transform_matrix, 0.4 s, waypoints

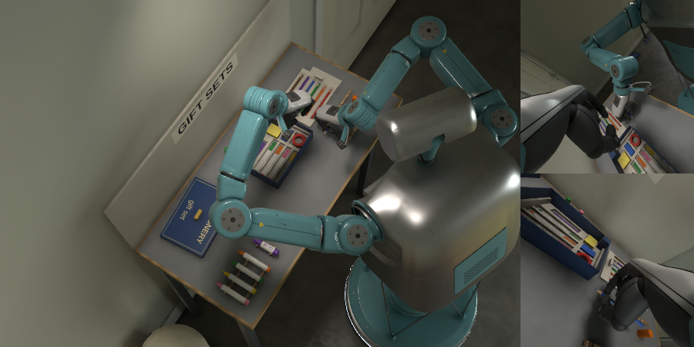R 466 27 31, 0 -2 -100, 98 18 -1, 0, tips 18 37 106, 19 53 108, 7 44 65. L 452 145 251, 0 1 -100, -13 99 1, 8, tips 18 -31 107, 18 -63 108, 7 -44 74. Base. Camera -231 645 1799, 36 -19 -91, -59 -80 -7
right matrix: -0.182 0.983 -0.001 0.466 0.983 0.182 -0.024 0.027 -0.023 -0.005 -1.000 0.031; gripper: 0.000; thumb: 0.018 0.037 0.106; index: 0.019 0.053 0.108; middle: 0.007 0.044 0.065
left matrix: -0.991 -0.132 -0.002 0.452 -0.132 0.991 0.006 0.145 0.002 0.006 -1.000 0.251; gripper: 0.008; thumb: 0.018 -0.031 0.107; index: 0.018 -0.063 0.108; middle: 0.007 -0.044 0.074
base: 0.000 0.000 0.000

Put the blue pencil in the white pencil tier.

right matrix: -0.305 0.952 0.021 0.568 0.948 0.306 -0.085 0.030 -0.088 -0.006 -0.996 0.029; thumb: 0.019 0.040 0.105; index: 0.020 0.049 0.106
left matrix: -0.991 -0.132 -0.002 0.453 -0.132 0.991 0.006 0.145 0.002 0.006 -1.000 0.251; thumb: 0.018 -0.030 0.107; middle: 0.007 -0.044 0.073
